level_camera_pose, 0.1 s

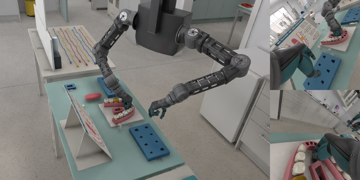R 40 1044 1349, 7 100 -3, 92 -7 -38, 0, tips 15 42 124, 17 54 126, 7 44 68, -10 41 61. L 206 908 1115, 0 100 -1, 100 0 -9, 28, tips 15 -17 124, 15 -77 125, 6 -43 74, -10 -40 66. Base. Camera 1082, 5 55 83, 100 -9 0
R510761587507600497592493462000t500500500i500500500m500500500r500500500 L552727529500600499600500491028t500500500i500500500m500500500r500500500 B500500500

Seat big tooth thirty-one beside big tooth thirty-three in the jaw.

Rt500503499i500497499r500500501
